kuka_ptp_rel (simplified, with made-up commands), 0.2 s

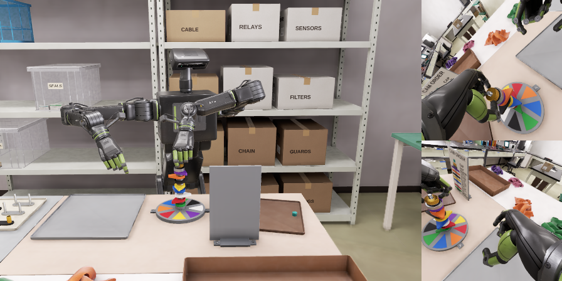R joints 94 84 -90 110 101 -53 21, 453 -320 201, -6 37 -93, 98 17 0, 40, tips 15 9 115, 15 85 116, 6 44 74, -10 40 66, -21 39 60. L joints 111 5 -104 100 71 -64 80, 454 -112 195, 0 0 -100, -92 40 0, 20, tips 17 -23 106, 17 -72 108, 6 -43 74, -10 -40 65, -21 -39 60. Torso joints 392. Base. Camera 1701 -311 642, -93 24 -26, 25 97 0

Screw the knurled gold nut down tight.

R: PTP_REL {A1 0.03, A2 -0.10, A3 0.01, A4 0.06, A5 -0.14, A6 -0.04, A7 0.20}
R: GRIP(39.8)
L: PTP_REL {A1 0.61, A2 -3.91, A3 0.07, A4 -1.85, A5 0.63, A6 -8.48, A7 12.72}
L: GRIP(12.7)
L: SET_thumb({thumb_x 1.1, thumb_y -4.8, thumb_z 0.0})
L: SET_index({index_x 1.1, index_y 5.1, index_z 0.0})
